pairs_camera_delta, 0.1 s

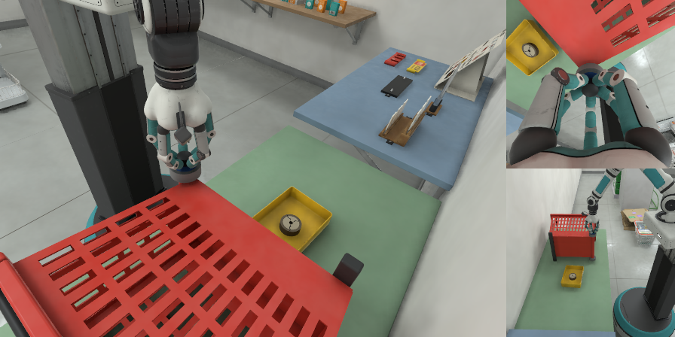R -128 -23 527, -9 73 68, -77 -48 42, 22, tips 0 -19 145, 18 -6 145, 11 15 145, -11 16 145, -19 -6 145. Base. Camera 658, 9 -73 -67

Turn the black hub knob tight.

position x=+1 y=-1 z=-1 rotation rx=-0.7 ry=+6.2 rz=+5.7 grip=-15 thumb thumb_x=+0 thumb_y=+12 thumb_z=-7 index index_x=-16 index_y=+6 index_z=-9 middle middle_x=-11 middle_y=-14 middle_z=-10 ring ring_x=+8 ring_y=-18 ring_z=-11 little little_x=+17 little_y=+5 little_z=-11 | base forward=+0 left=+0 turn_left=+0.0
